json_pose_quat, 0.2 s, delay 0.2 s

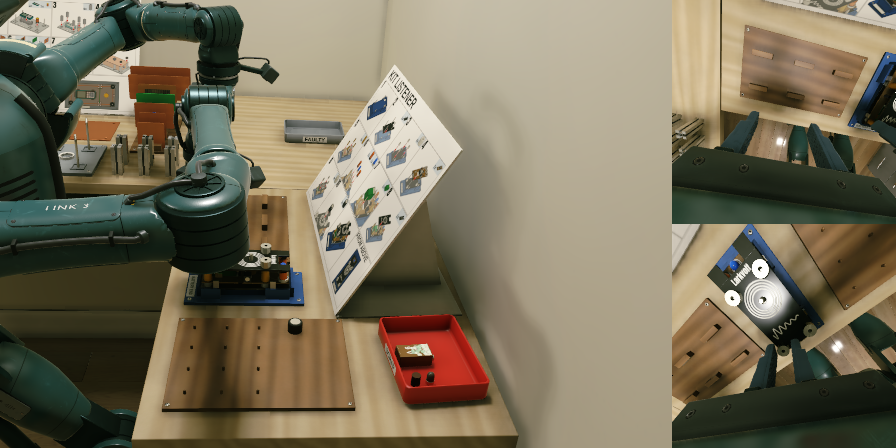R 342 81 65, 0 0 -100, -46 -89 0, 21. L 347 285 131, 0 0 -100, -2 -100 0, 68. Base. Camera 409 -849 584, 12 88 -46, 99 -9 7
{"right": {"position": [0.342, 0.081, 0.065], "rotation": [0.002, -0.971, 0.238, 0.003], "gripper": 0.021}, "left": {"position": [0.347, 0.285, 0.131], "rotation": [0.001, -1.000, 0.008, 0.000], "gripper": 0.068}, "base": [0.000, 0.000, 0.000]}

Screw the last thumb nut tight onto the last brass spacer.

{"right": {"position": [0.342, 0.082, 0.065], "rotation": [0.001, -0.969, -0.245, 0.004]}}
